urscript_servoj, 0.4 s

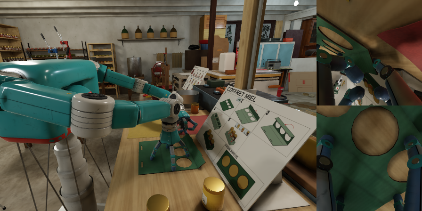R joints 78 31 -79 73 -97 78 -43, 531 -115 812, 2 0 -100, 18 -98 0, 126, tips 0 -74 123, 73 0 123, 0 74 123, -76 0 122. L joints 64 30 -61 61 -77 42 119, 615 43 827, 25 -72 -65, 0 67 -74, 16, tips 0 10 128, 19 0 91, 0 -19 91, -19 0 91. Torso joints 406. Base. Camera 540 -684 1219, -9 95 -31, 100 8 -3
servoj([1.3648, 0.5353, -1.3734, 1.2683, -1.6915, 1.3650, -0.7445]) # right
rq_move(0) # right
set_thumb([0.000, -0.074, 0.123]) # right
set_index([0.073, 0.000, 0.123]) # right
set_middle([0.000, 0.074, 0.123]) # right
set_ring([-0.076, 0.000, 0.122]) # right
servoj([1.1104, 0.5202, -1.0732, 1.0606, -1.3390, 0.7399, 2.0750]) # left
rq_move(223) # left
set_thumb([0.000, 0.010, 0.128]) # left
set_index([0.019, 0.000, 0.091]) # left
set_middle([0.000, -0.019, 0.091]) # left
set_ring([-0.019, 0.000, 0.091]) # left
set_torso([0.406])
set_base([0.000, 0.000, 0.0000])

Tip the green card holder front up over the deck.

servoj([1.3441, 0.5099, -1.3916, 1.2255, -1.6999, 1.3532, -0.7495]) # right
rq_move(13) # right
set_thumb([0.000, -0.070, 0.125]) # right
set_index([0.068, 0.000, 0.125]) # right
set_middle([0.000, 0.070, 0.124]) # right
set_ring([-0.068, 0.000, 0.125]) # right
servoj([1.1040, 0.5649, -1.1136, 1.1993, -1.3949, 0.6821, 2.2004]) # left
rq_move(255) # left
set_thumb([0.000, -0.011, 0.116]) # left
set_index([0.020, 0.000, 0.090]) # left
set_ring([-0.020, 0.000, 0.091]) # left
set_base([0.000, 0.000, 0.0001])
